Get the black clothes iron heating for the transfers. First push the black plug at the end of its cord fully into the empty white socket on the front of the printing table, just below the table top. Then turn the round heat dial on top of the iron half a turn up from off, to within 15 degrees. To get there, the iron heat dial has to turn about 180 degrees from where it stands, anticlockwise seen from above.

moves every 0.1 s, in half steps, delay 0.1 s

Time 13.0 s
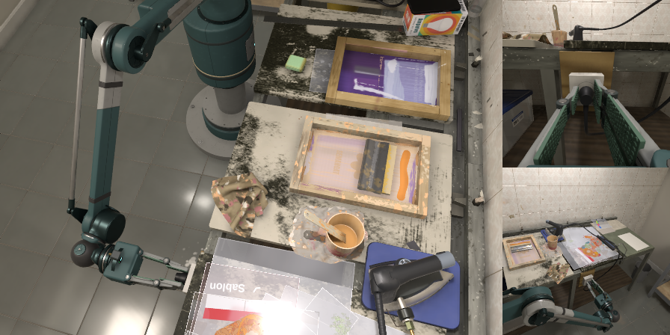C561 R429782318597501476476500403034e400684448

R525500494
R531500491
R537500491
R541500490
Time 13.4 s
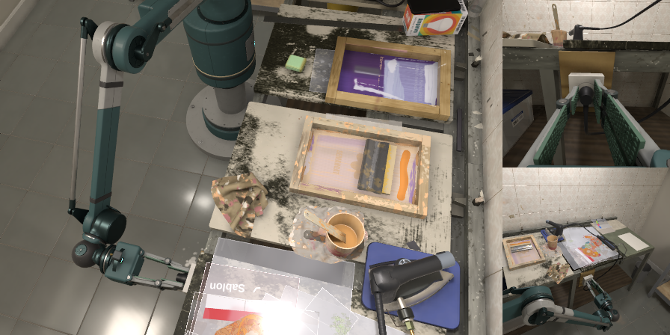C561 R430782317597502476476500403034e400683448

R541500490
R537500491
R525500494
R517500497
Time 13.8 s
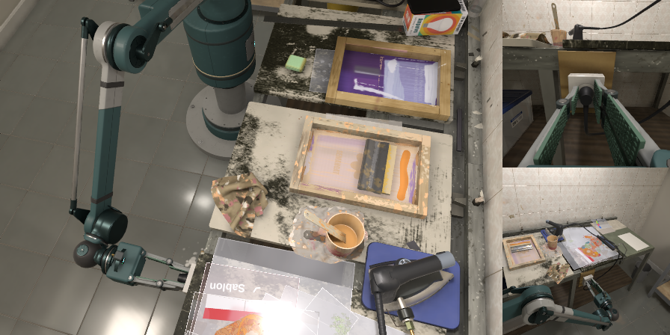C561 R431782317597501476476500403034e401683448

R510500498
R503500500
R499500501
R496500501
R494500503
hold
hold
R500500500
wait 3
R500500500500500500522
hold
hold
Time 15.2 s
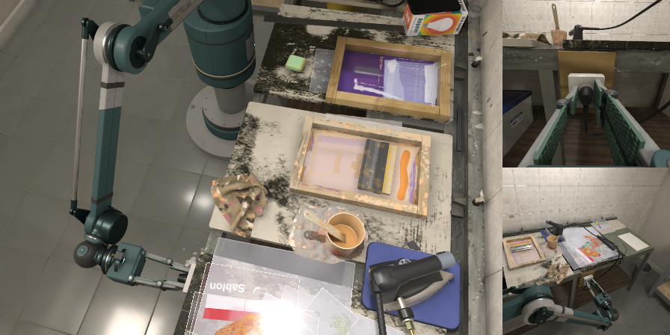C561 R431782317597501476476500403034e401683448

hold
hold
hold
hold
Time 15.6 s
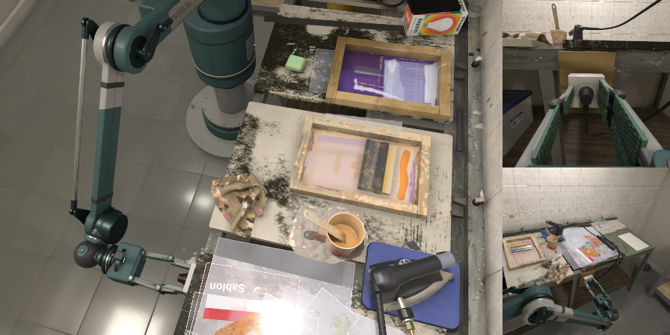C561 R431782317597501476476500403057e401684448

hold
R473494507
R444486515
R425478519
R424472521500498503497
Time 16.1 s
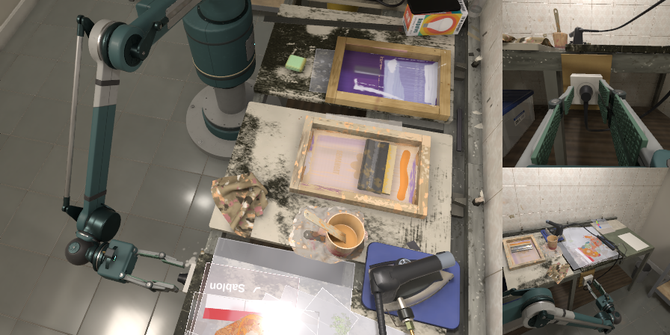C561 R421780320597501475475500403056e396682450

R428452519502498510497
R444428515506498517500
R472410509509498525495
R497404503509498531500
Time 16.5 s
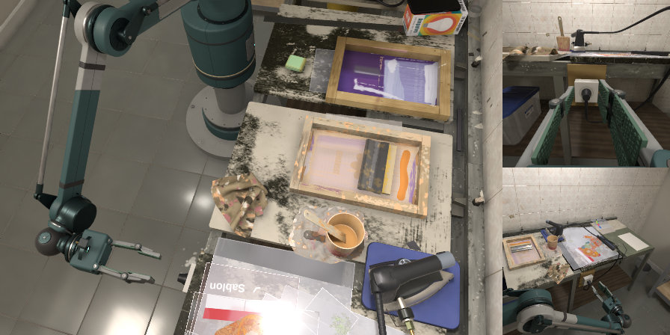C561 R408765323596514477477501403051e392667457

R510398498509498534497
R513392496507496535500
R518386496507496538497
R520382497508496541500
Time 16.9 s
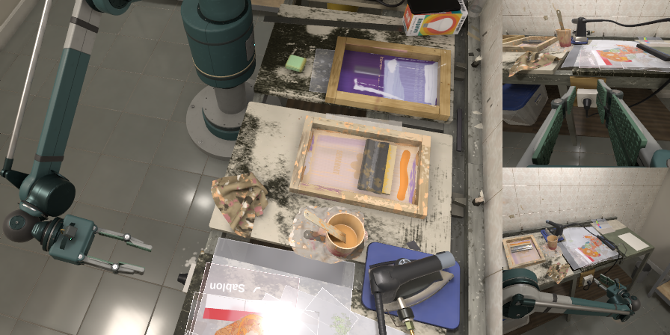C561 R411741322589541483480501402046e401641466

R527378498508496541496
R541382498506496542500
R557390502506494542495
R575400503505494541500
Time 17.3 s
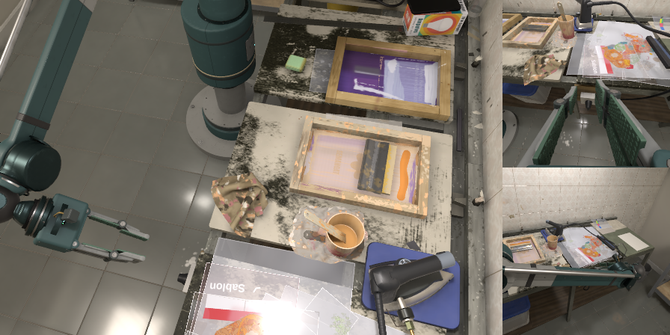C561 R419715323572569490485502401037e416621476

R591414505503494540496
R605432507500494537500
R615450509498496534495
R623466511495496528500
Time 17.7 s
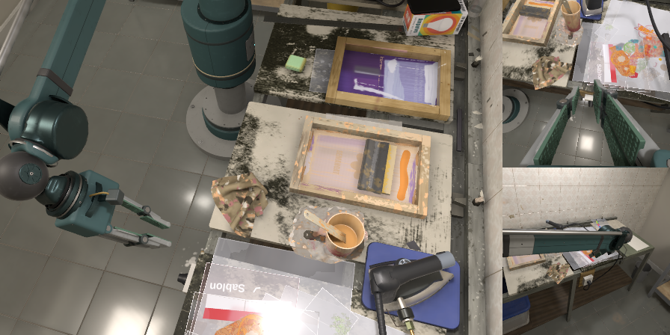C561 R441700324549587495490500400028e434608485

R625478513493494524496
R625486513493496521500
R626488514492496520496
R626490514490494518500
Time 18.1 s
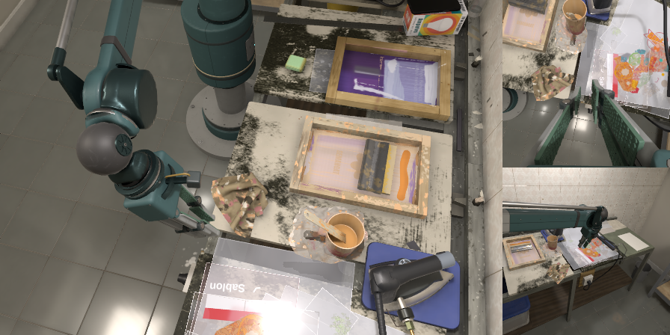C561 R468696328533594492495493400021e450599493

R626490514489494517486
R625490513489494517500
R623490514487494516500
R625490513486492514500
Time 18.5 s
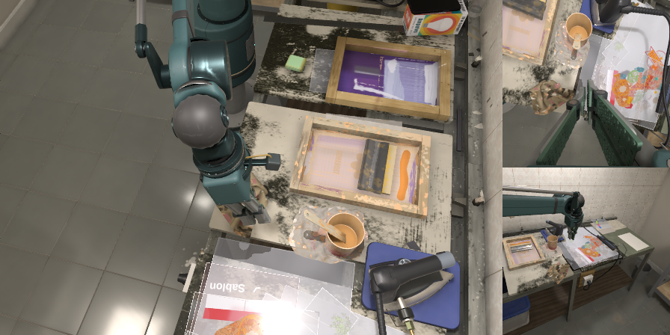C561 R496694331520597485501485401004e463594501

R625488516486492514500
R626492514485492513500
R625494513483492512500
R623500514485492510500
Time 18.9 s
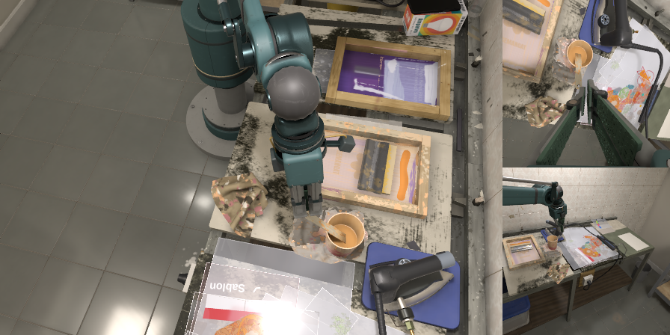C561 R524691334509596475509474404004e474592507

R623516514486492509500
R616536513489494506500
R609552512493496501500
R596564510
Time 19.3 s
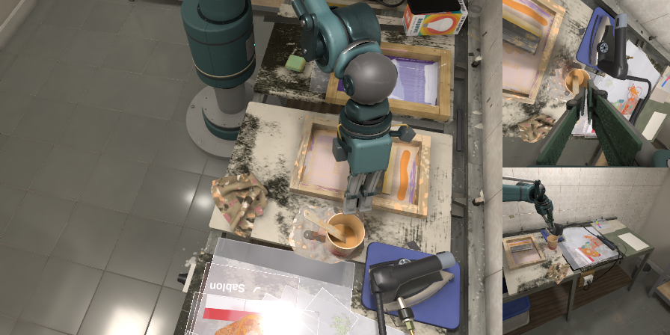C561 R550699337505594467515467407004e485594507

R581564509
R562552508
R542534505
R518518501
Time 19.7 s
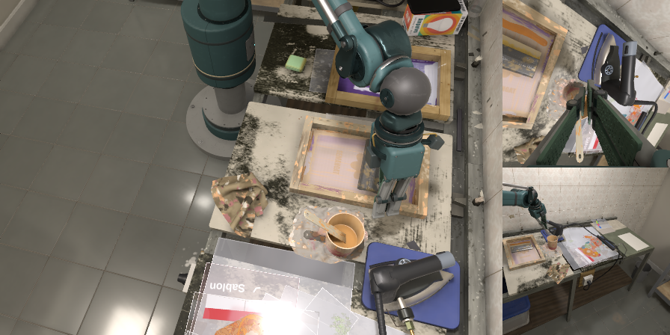C561 R565710339505594467515466407004e492598504

hold
hold
hold
hold
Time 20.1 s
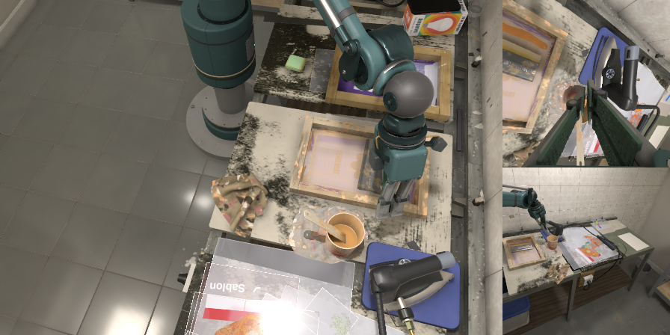C561 R565711339506594467515467407004e492598504

hold
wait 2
R515512490
R532524478
R546534470499502501500
